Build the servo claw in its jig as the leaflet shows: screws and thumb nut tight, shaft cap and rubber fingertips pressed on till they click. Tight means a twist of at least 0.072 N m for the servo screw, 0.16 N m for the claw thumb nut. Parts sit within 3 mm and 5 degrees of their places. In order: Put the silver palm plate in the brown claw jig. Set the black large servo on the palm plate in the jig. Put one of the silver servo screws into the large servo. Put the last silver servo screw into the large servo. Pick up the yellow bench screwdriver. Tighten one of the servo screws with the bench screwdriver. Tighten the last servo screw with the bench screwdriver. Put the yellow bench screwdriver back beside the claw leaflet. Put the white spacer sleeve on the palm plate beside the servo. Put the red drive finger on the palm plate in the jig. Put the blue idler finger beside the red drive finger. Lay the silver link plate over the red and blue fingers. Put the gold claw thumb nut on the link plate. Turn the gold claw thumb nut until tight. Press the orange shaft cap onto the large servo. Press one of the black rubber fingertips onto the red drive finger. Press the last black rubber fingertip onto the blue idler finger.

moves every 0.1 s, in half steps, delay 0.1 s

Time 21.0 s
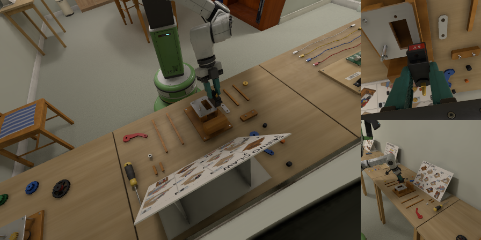C554 R514633374516592464591500541029e532598471

R472526512
R491518504
R500510500
hold
hold
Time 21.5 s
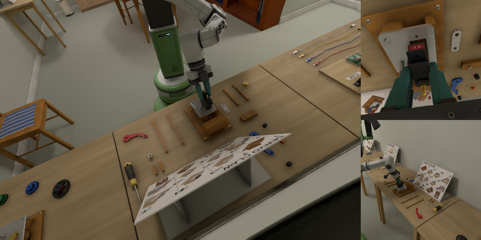C554 R509638376516592465591500542029e529600472

hold
R500500500
R503506501
R503516501
R500524500
R498532501
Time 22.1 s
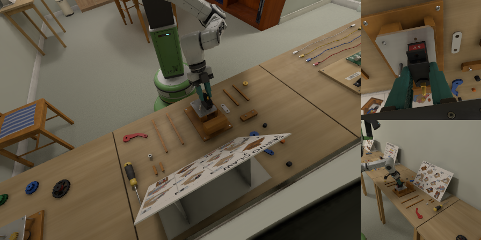C554 R509642376516592465591500542029e529601473

R500538500
R500532500
R500520500
R500508500
hold
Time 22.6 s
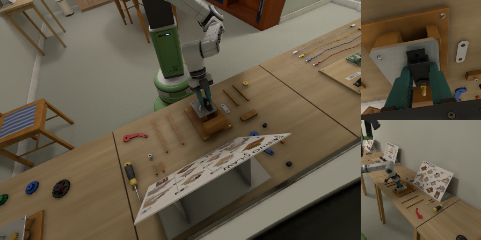C554 R509649376516592465591500542029e527602475

hold
R498500501500500500515
R498500501500500500512
hold
R500500500
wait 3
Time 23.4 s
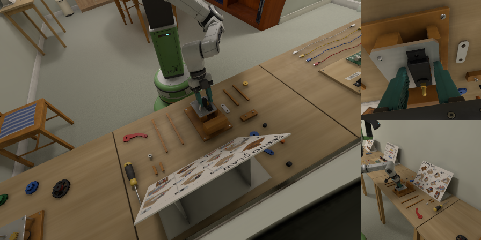C554 R509649376516592465591500542041e527602475

hold
R500468500
R506438498502504499500
R533440488512522497500
R563464475523542495484
R584490464527556494500
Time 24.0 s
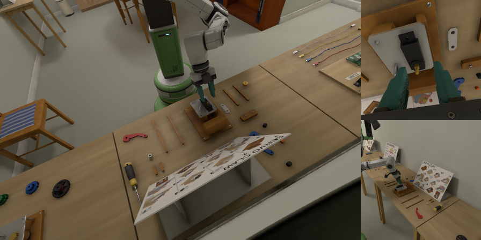C554 R516638373513595471596495527041e536594468

R592510461529562493500
R594520462528566496500
R593522460526566500500
R593522460526566502500
R588526463524564503500
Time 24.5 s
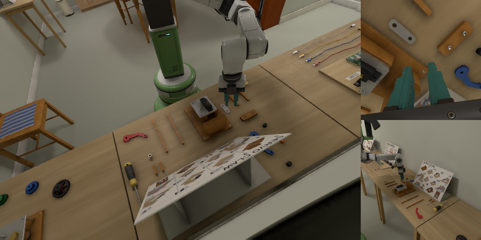C554 R540643362503600491594494467025e547577450

R569536474517550503500
R547542484509534503500
R522538493506518501500
R506526498
R500512500e500500500
